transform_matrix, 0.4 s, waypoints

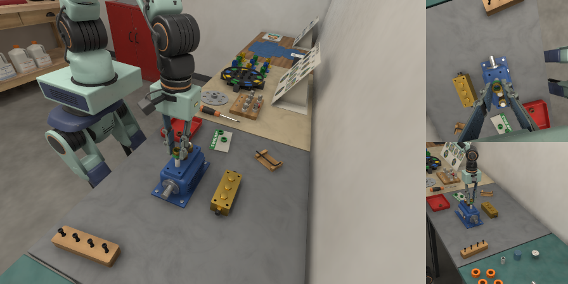R 443 -155 159, 0 0 -100, -100 0 0, 25. Base. Camera 651 -516 541, -22 73 -64, 92 37 10
matrix: -0.001 -1.000 -0.004 0.443 -1.000 0.001 0.003 -0.155 -0.003 0.004 -1.000 0.159; gripper: 0.025
base: 0.000 0.000 0.000

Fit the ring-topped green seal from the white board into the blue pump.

matrix: -0.003 -1.000 -0.006 0.444 -1.000 0.003 0.003 -0.156 -0.003 0.006 -1.000 0.152; gripper: 0.019
base: 0.000 0.000 0.001
